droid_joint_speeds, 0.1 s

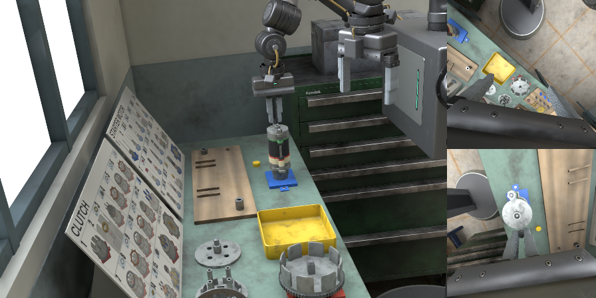R joints 133 16 -124 118 -53 28 -82, 452 -137 980, 0 0 -100, 100 0 0, 12. L joints 162 41 -113 130 -78 58 -157, 320 271 1160, 0 0 -100, -47 88 0, 110. Torso joints 637. Base. Camera 638 1266 1490, -2 -92 -39, -99 6 -10

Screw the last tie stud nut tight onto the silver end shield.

[-0.10, 0.07, 0.17, 0.00, -0.19, -0.04, 2.14, 0.93, 0.00, -0.01, 0.00, 0.00, 0.00, 0.01, 0.00, 0.00, -0.002, 0.000, 0.000, 0.00]
